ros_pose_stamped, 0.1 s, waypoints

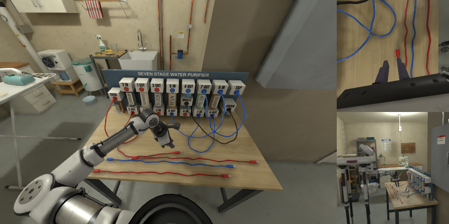R 601 2 79, 10 -41 -91, -98 -22 0, 23. Base. Camera 255 4 595, 76 3 -65, 5 -100 0
pose: {position: {x: 0.6012, y: 0.0024, z: 0.0789}, orientation: {x: 0.763, y: -0.609, z: 0.171, w: 0.134}}
gripper: {position: 0.0233}
base: {forward: 0.0000, left: 0.0000, turn_left: 0.000}

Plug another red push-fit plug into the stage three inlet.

pose: {position: {x: 0.5943, y: -0.0095, z: 0.0642}, orientation: {x: 0.745, y: -0.631, z: 0.167, w: 0.140}}
